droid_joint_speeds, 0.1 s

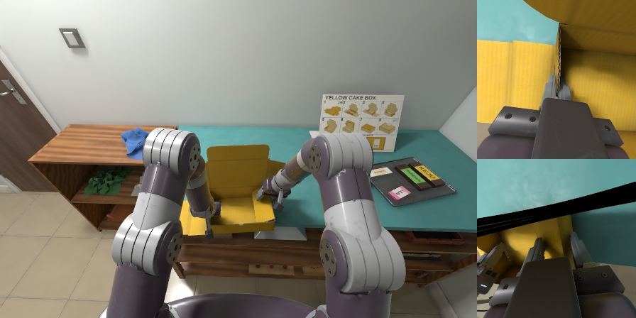R joints -4 36 14 101 47 23 -42, 507 -92 866, 21 30 -93, 8 -95 -29, 50. L joints -12 48 -5 132 18 -23 -5, 467 129 820, 47 2 -88, 2 -100 -2, 7. Torso joints 661. Base. Camera 22 2 1542, 72 2 -69, 3 -100 0

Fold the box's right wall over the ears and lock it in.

[-0.21, 0.22, -0.28, 0.17, -1.09, -0.42, 1.11, 0.54, -0.01, 0.00, 0.00, 0.00, 0.02, 0.00, -0.01, 1.00, -0.001, 0.000, 0.000, 0.00]
